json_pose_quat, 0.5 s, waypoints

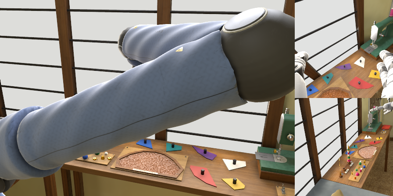R 611 -605 1191, 78 -45 -44, -59 -76 -26, 152, tips 0 -92 177, 15 90 178, -15 90 178. Camera -345 -691 1493, 91 24 -33, 25 -97 1
{"arm": {"position": [0.611, -0.605, 1.191], "rotation": [0.059, 0.779, -0.340, 0.524], "gripper": 0.152, "thumb": [0.000, -0.092, 0.177], "index": [0.015, 0.090, 0.178], "middle": [-0.015, 0.090, 0.178]}}

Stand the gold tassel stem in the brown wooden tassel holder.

{"arm": {"position": [0.606, -0.609, 1.149], "rotation": [0.012, 0.791, -0.364, 0.492]}}
